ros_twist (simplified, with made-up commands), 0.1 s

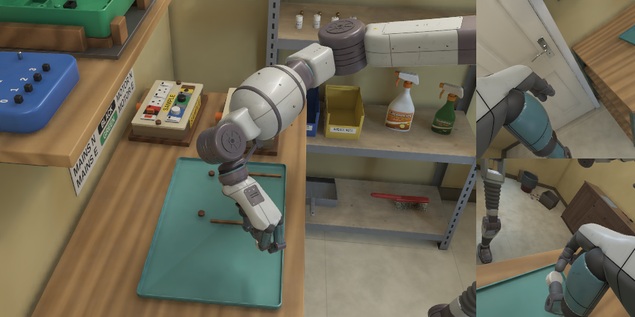R 614 59 106, -2 1 -100, -69 73 2, 10, tips 24 35 134, 26 76 136, 9 55 79. L 460 576 290, 0 0 -100, -100 0 0, 119, tips 21 14 152, 30 -130 154, 6 -130 154. Base. Camera 580 802 953, 9 -77 -63, -99 -12 1

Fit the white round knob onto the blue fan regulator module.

right_twist: {linear: {x: 0.025, y: -0.263, z: 0.041}, angular: {x: -0.02, y: -0.04, z: -1.16}}
right_gripper: {position: 0.000}
right_thumb: {thumb_x: 0.000, thumb_y: 0.000, thumb_z: 0.000}
right_index: {index_x: 0.000, index_y: 0.000, index_z: 0.000}
right_middle: {middle_x: 0.000, middle_y: 0.000, middle_z: 0.000}
left_twist: {linear: {x: 0.000, y: 0.000, z: 0.000}, angular: {x: 0.00, y: 0.00, z: 0.00}}
left_gripper: {position: 0.119}
left_thumb: {thumb_x: 0.000, thumb_y: 0.000, thumb_z: 0.000}
left_index: {index_x: 0.000, index_y: 0.000, index_z: 0.000}
left_middle: {middle_x: 0.000, middle_y: 0.000, middle_z: 0.000}
cmd_vel: {linear: {x: 0.000, y: 0.000}, angular: {z: 0.00}}
